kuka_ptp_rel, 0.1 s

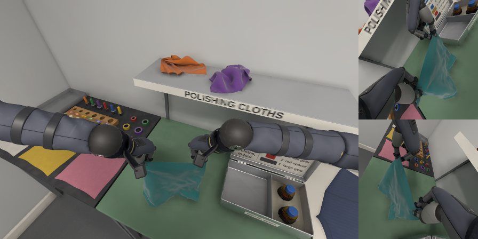R joints 74 43 -83 126 57 -72 45, 427 -70 242, -10 -9 -99, 76 63 -13, 0, tips 17 43 124, 26 50 126, 6 46 125, -10 43 56, -22 41 51. L joints 111 44 -126 132 56 -51 58, 423 122 241, -2 18 -98, -75 65 13, 0, tips 16 -45 124, 26 -50 126, 5 -48 125, -10 -43 56, -22 -42 51. Torso joints 804. Head 0 43. Camera 133 0 721, 73 0 -68, 0 -100 0

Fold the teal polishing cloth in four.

R: PTP_REL {A1 -0.97, A2 -0.10, A3 -0.19, A4 -1.32, A5 -1.72, A6 1.35, A7 0.09}
R: GRIP(0.1)
L: PTP_REL {A1 -1.27, A2 -0.44, A3 0.04, A4 -1.71, A5 -0.99, A6 0.42, A7 0.23}
